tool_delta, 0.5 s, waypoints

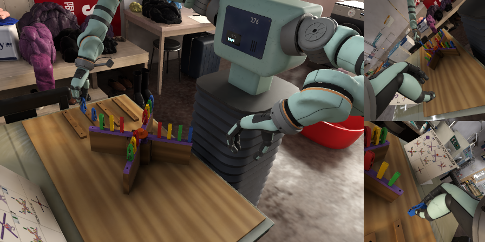R -311 515 849, -1 100 1, -33 1 -95, 4, tips 13 27 104, 13 49 105, 5 37 54. L 174 363 446, 0 100 1, 85 0 -53, 31, tips 12 -18 104, 18 -61 105, 4 -62 105. Base. Camera 703, 5 55 83, 100 -9 0

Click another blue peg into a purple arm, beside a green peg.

R562538503500500478496t501507498i501494498m500500500 L500500500500500500500t500500500i500501500m500500500 B500500500
